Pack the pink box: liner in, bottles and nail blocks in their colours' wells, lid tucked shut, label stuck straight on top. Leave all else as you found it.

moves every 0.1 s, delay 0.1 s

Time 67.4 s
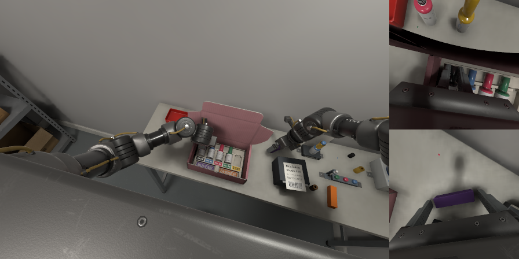C558 R605698350493598516592500540108e617585295 L515697356510593535596500472018e442630310 E515558

hold
R500500501500501500478 L499503499500500501512
hold
hold
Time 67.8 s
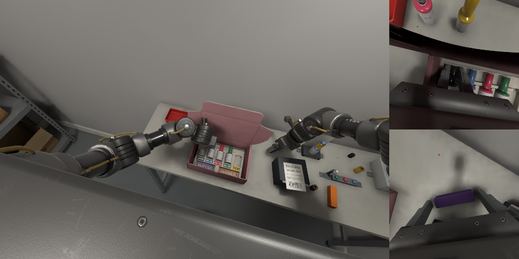C558 R605698350493598516592500539097e617585295 L515698355510593535596501472030e442630310 E515558

hold
hold
hold
R500500500500499500496
hold
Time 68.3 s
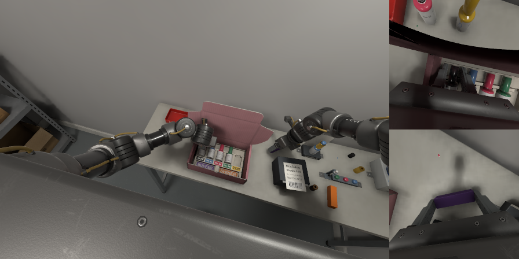C558 R605698350493598516592500539089e617585295 L515698355510593535596501472030e442630310 E515558

R499500500500500500500
hold
hold
R500489499 L499490498
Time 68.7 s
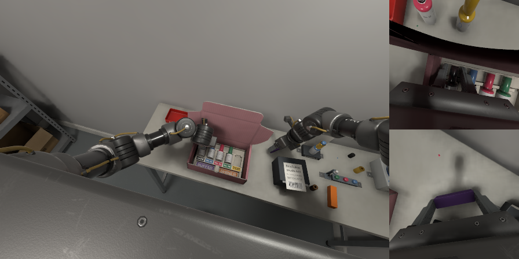C558 R605698350493598516592500540089e617585295 L515698355510593535596501472030e442630310 E515558

R499477498501500500500e513479499 L499479496500500498500e497503495
R494462494504500503500e528467491 L498467494501500492500e486506490
R485454485507501505500 L494460495502500485500e474508486
R473452472509502507500 L485451498502500478500e457508482
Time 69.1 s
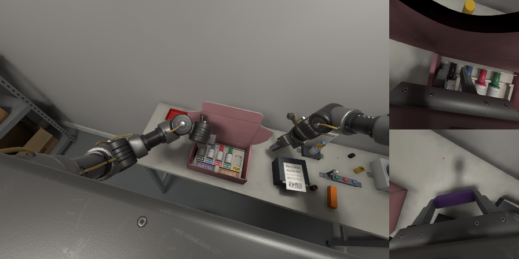C558 R603688348491598519592500540089e622578293 L514689354516592536596495472030e440632307 E515558

R461457461508503508500 L478443502503500472500e444504482
R453466455506503508500 L468441505503501470500e433497482
R449471456504504507500 L462442507503502470514e429492481
R445477457502506506500 L456444509503502470500
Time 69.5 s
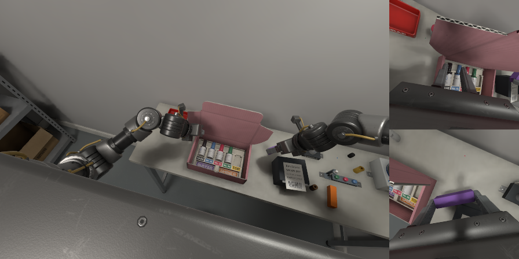C558 R588672334483594530593505536089e637568283 L505668355547579539588462470030e420633301 E515558

R441481461500508505500 L453447508503503469500
R436485469498509505500 L453456504502505468500
R432490477496510504500e458505542 L456466502502507469500
R429498489493512503500e439504554 L465481503499509477500
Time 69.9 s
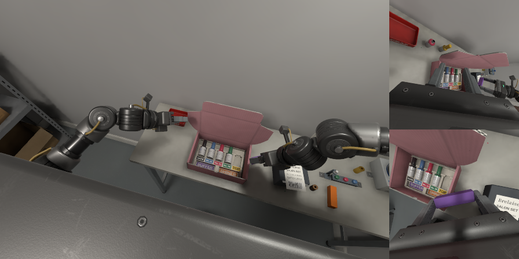C558 R565665320480593532596512525089e635569285 L487649357576553538564432465044e393628290 E515558

R428505499491513501500 L474490506497511485500
R431513509490515500500 L482494507496510495500
R434520513489516499500 L486492505496507501500
R438528515488517498500 L492493502
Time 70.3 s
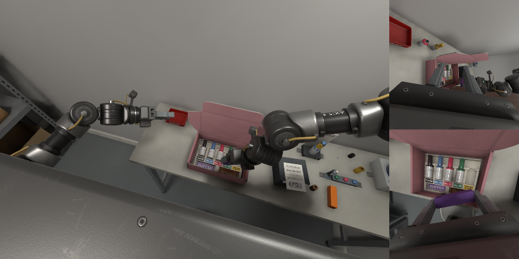C558 R535669320485596523599515503089e601573307 L477644358588541524547421461044e383620289 E515558

R444534513487517497500
R456538511487517497500
R469538508487516497500
R483531505490512497500
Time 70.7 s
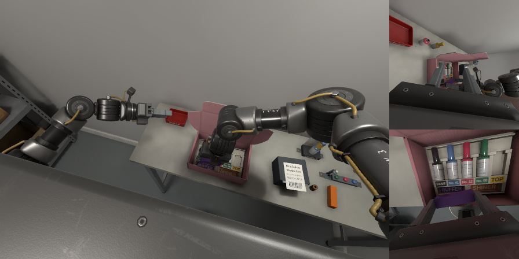C558 R518681325492599509598510481089e579582312 L476643359588542523548421461044e382619291 E515558

R492521502493508498500
R498510501497504499500
hold
hold
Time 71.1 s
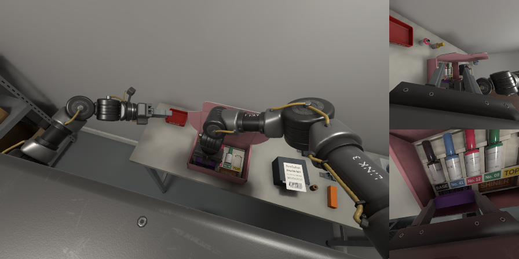C558 R514689326495600501595505471089e568589310 L476643358588542523548421461044e382619290 E515558

R500500500
hold
R500503500
R500507499501500500500
R500510499
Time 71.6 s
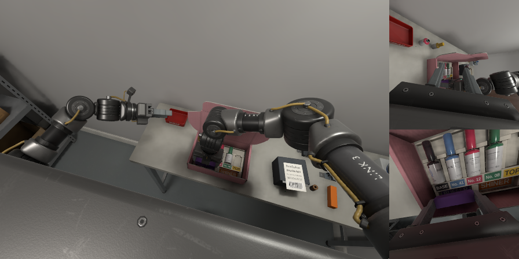C558 R514689326495600501595505471089e568589309 L476643358588542523548421461044e382619290 E515558

R501510499
R502507501
R504504503501500499500
R504503503505500497500
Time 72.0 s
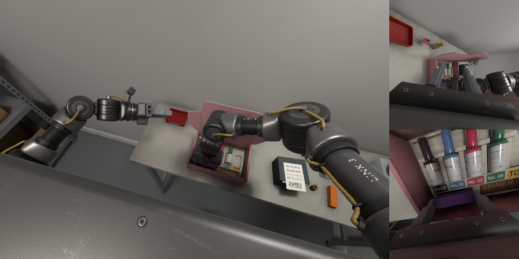C558 R514693326495600502595505471089e567591309 L476643358588542523548421461044e382619290 E515558

R502504500510499494500e490499501
R500506498511499492500e484502499
R498508498509500493500e485508496
R499508499506500496510e492512494
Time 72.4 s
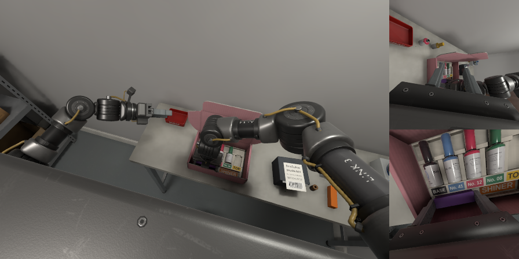C558 R515694326502599512596502472089e564591309 L476643358588542523548421461044e382619290 E515558

R499505500503500499507e497506497
Re499502499
R501501500500500500500
hold
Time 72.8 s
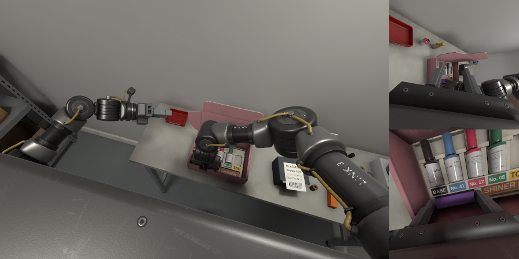C558 R514696326505598517596500472096e562594307 L476643359588542523548421461044e382619290 E515558

hold
hold
hold
R500491500
R502480500
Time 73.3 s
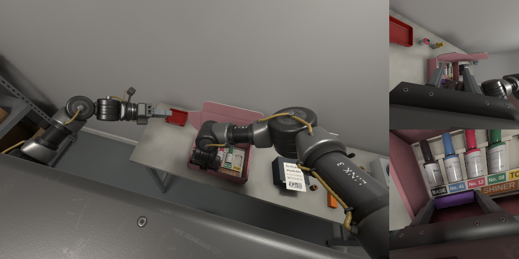C558 R514696326505598518596500472096e562594307 L476643358588542523548421461044e382619290 E515558

R509465500502503501500
R519457500505506501500
R537459498506509502500
R554468495505512503512
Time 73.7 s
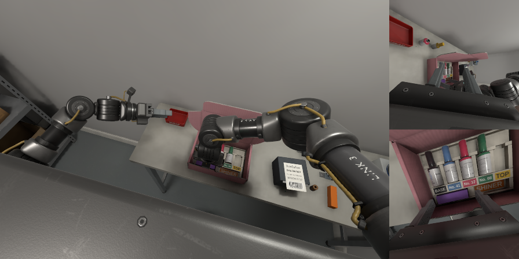C558 R518685326505598520595502468096e568588310 L476643358588542523548421461044e382619290 E515558

R566477491504513504500e569483494
R569483488503514504500e571484488
R569487485502514504500
R568489483501514504500
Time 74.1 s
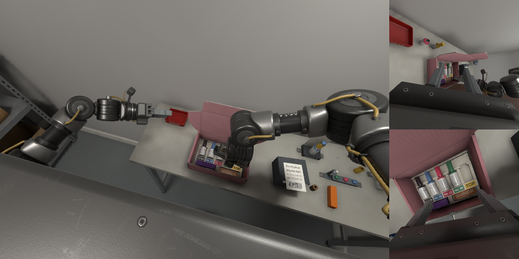C558 R544674322504596526587510451108e599579307 L476643358588542523548421461044e382619290 E515558

R567489482501514504500
R567490480500515504500
R567491479499516504500e565485455
R568491478499517505500
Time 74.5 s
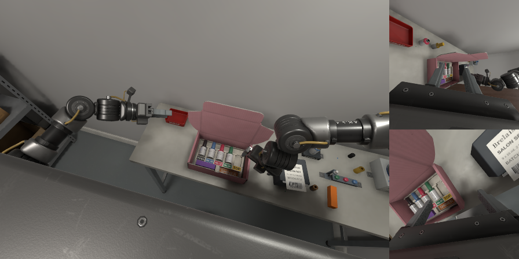C558 R567670316504596527577514438108e620577296 L476643358588542523548421461044e382619290 E515558

R567492478498517505500
R566493477498518504500
R567495477497519504500
R566498478497520505500e536484438
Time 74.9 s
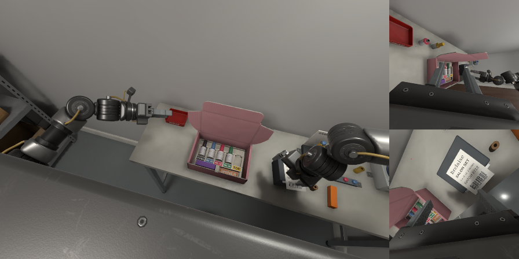C558 R593667307504597523559517421108e643571273 L476643358588542523548421461044e382619290 E515558

R568501478496522505500
R568505478496524505500
R566511480495527505500
R564517481494529505500
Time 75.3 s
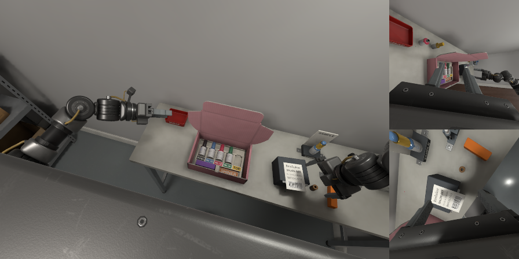C558 R620667299503598518532516407108e655566250 L476643358588542523548421461044e382619290 E515558

R557524484493532504500
R548529487492532504500
R533531492493529503500
R520528495494524503500e494513515
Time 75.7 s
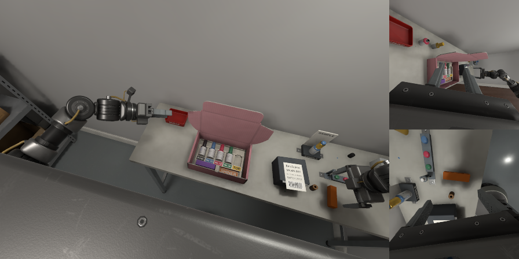C558 R642675292502600508490508401108e657568242 L476643359588542523548421461044e382619291 E515558

R510522497495518502500
R505514498497511501500
R502507498498506500500
hold
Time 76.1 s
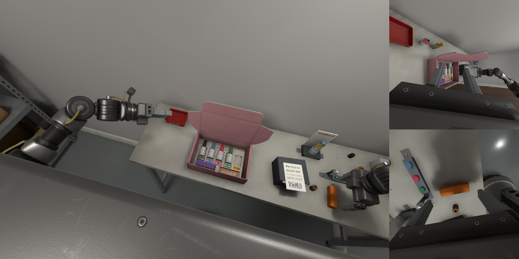C558 R648685291499600500465500406108e655572246 L476643358588542523548421461044e382619290 E515558

hold
hold
R500508501501499500500
R500516501501498500500
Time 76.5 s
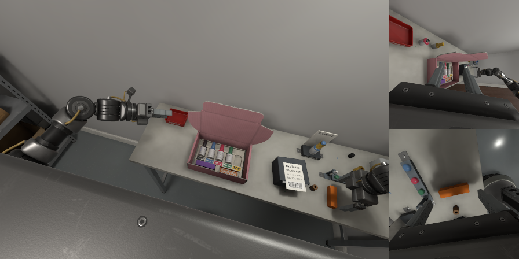C558 R648685291500600500463500407108e655573247 L476643358588542523548421461044e382619290 E515558

R500523500500498499500
R500526501500498499500
R500524501
R500520500
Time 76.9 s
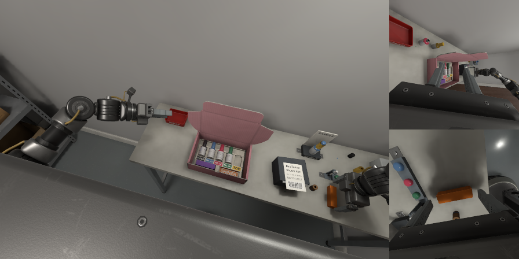C558 R648695291500600500465500406108e653578250 L476643358588542523548421461044e382619290 E515558

R500511499
hold
R500500500
R500500500500500500478
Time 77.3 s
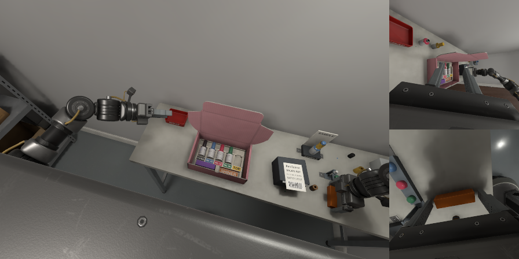C558 R648699291500600500465500406108e651581251 L476643358588542523548421461044e382619290 E515558

hold
hold
hold
hold
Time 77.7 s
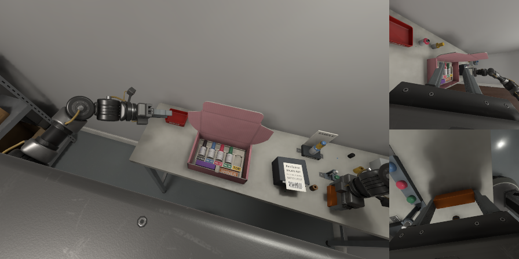C558 R648699291500600500465500406089e651581251 L476643358588542523548421461044e382619290 E515558

hold
R500490500500500500496
R499478501500502501500
R495466502502507502500
R487460502503514504500
R470459506503521507500e510478483
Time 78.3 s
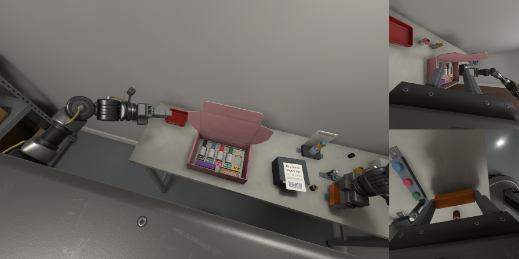C558 R647690291499600502460501408089e655575246 L476643358588542523548421461044e382619290 E515558

R454462511503526508500e506484492
R441470515501526508500e500493506
R435476517500524507500e496500515
R432482519499522505500e491505528
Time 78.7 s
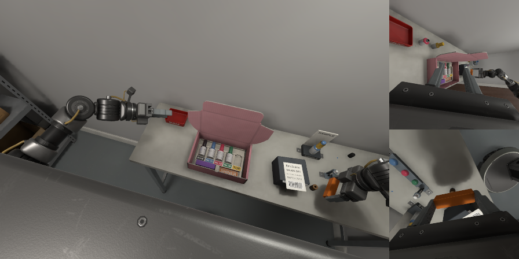C558 R632676295492599507435500424089e656570245 L476643359588542523548421461044e382619291 E515558

R431485520498521504500e486508538
R432488520497519504500e481509545
R432489521496518503500
R432491521496519502500
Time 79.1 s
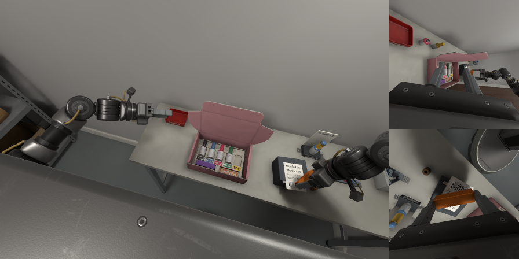C558 R606670302488599508416494445089e651573258 L476643358588542523548421461044e382619290 E515558

R432493521495519501500
R431497520494519501500
R432501519493519500500e447511558
R432506518492521498500e440512555
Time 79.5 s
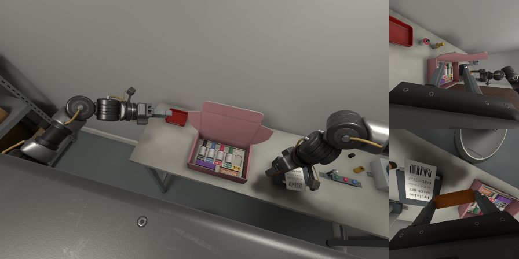C558 R579667310488599504406490468089e637578279 L476643358588542523548421461044e382619290 E515558

R434512516492522497500e434515549
R437523511490523495500e428515544
R446532508489523493500e427515536
R461537505489522492500e435519523
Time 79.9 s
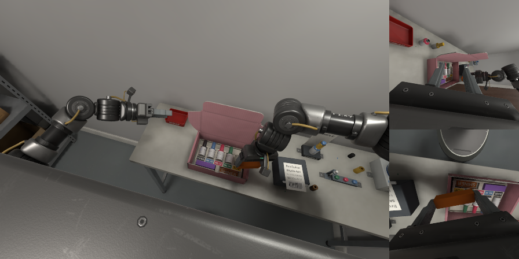C558 R553673316492600496400492498089e612583299 L476643358588542523548421461044e382619290 E515558

R475537502491519493500e449523510
R488531499493513494500
R495521499496508496500
R499511499498504498500
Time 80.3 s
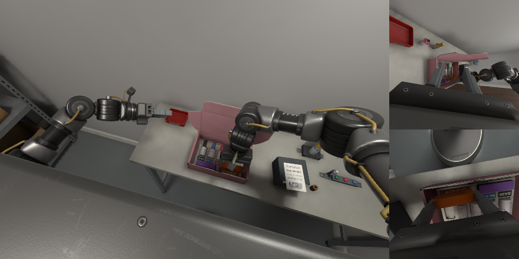C558 R541686317499599483403503524089e590591305 L476643358588542523548421461044e382619290 E515558

hold
hold
hold
R501504500
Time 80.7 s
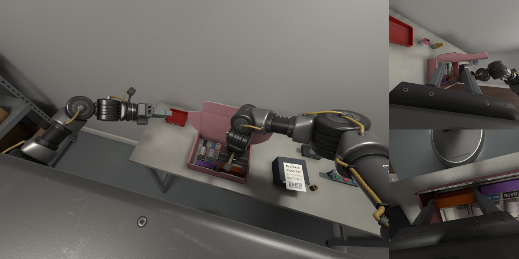C558 R541689317500598482404505527089e587593305 L476643358588542523548421461044e382619290 E515558

R501508499
R501511499
R500509500
R498506502501500500500
